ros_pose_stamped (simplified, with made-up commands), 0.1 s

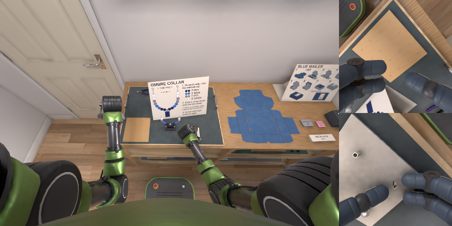R 448 -136 818, 0 0 -100, -74 67 0, 14, tips 0 -16 129, 12 15 131, -12 15 131. L 479 299 1050, 0 0 -100, 75 66 0, 20, tips 0 19 130, 12 -18 130, -12 -18 131. Base. Camera 99 1 1769, 50 1 -87, 1 -100 0
right_pose: {position: {x: 0.4481, y: -0.1361, z: 0.8183}, orientation: {x: -0.407, y: 0.914, z: 0.000, w: 0.001}}
right_gripper: {position: 0.0140}
right_thumb: {thumb_x: 0.0000, thumb_y: -0.0160, thumb_z: 0.1290}
right_index: {index_x: 0.0115, index_y: 0.0151, index_z: 0.1308}
right_middle: {middle_x: -0.0115, middle_y: 0.0151, middle_z: 0.1308}
left_pose: {position: {x: 0.4790, y: 0.2988, z: 1.0499}, orientation: {x: -0.410, y: -0.912, z: 0.000, w: 0.001}}
left_gripper: {position: 0.0204}
left_thumb: {thumb_x: 0.0000, thumb_y: 0.0194, thumb_z: 0.1295}
left_index: {index_x: 0.0115, index_y: -0.0181, index_z: 0.1303}
left_middle: {middle_x: -0.0115, middle_y: -0.0180, middle_z: 0.1308}
base: {forward: 0.0000, left: 0.0000, turn_left: 0.000}

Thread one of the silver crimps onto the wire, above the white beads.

right_pose: {position: {x: 0.4480, y: -0.1359, z: 0.8170}, orientation: {x: -0.407, y: 0.913, z: 0.001, w: 0.000}}
right_gripper: {position: 0.0092}
right_thumb: {thumb_x: 0.0000, thumb_y: -0.0130, thumb_z: 0.1300}
right_index: {index_x: 0.0115, index_y: 0.0111, index_z: 0.1308}
right_middle: {middle_x: -0.0115, middle_y: 0.0111, middle_z: 0.1308}
left_pose: {position: {x: 0.4794, y: 0.2988, z: 1.0496}, orientation: {x: -0.410, y: -0.912, z: 0.000, w: 0.001}}
left_gripper: {position: 0.0205}
left_thumb: {thumb_x: 0.0000, thumb_y: 0.0187, thumb_z: 0.1297}
left_index: {index_x: 0.0115, index_y: -0.0174, index_z: 0.1301}
left_middle: {middle_x: -0.0115, middle_y: -0.0177, middle_z: 0.1307}
base: {forward: -0.0001, left: 0.0000, turn_left: 0.000}
